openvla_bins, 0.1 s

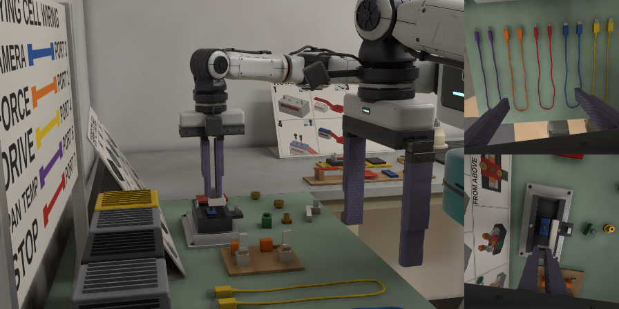R -39 74 1128, 2 98 21, 99 -5 16, 11. L 179 96 663, 1 98 22, -24 -21 95, 128. Base. Camera 420, -2 -98 -21

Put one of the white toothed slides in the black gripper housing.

128 130 128 128 128 128 0 128 128 128 128 128 128 255 128 128 128
